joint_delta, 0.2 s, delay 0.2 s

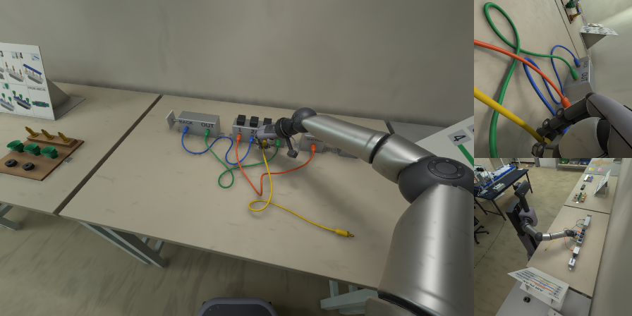R joints 104 40 64 78 -53 -37 -56, 616 -94 898, 27 -2 -96, 31 95 7, 7, tips 13 25 105, 20 42 105, 5 48 106, -8 35 49. Torso joints 714. Base. Head 0 49. Camera 129 -2 1385, 66 0 -75, 0 -100 0

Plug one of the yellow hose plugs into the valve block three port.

R484488510468512491479493t500508498i499497499m500495498r500500500 B500500500 E500500
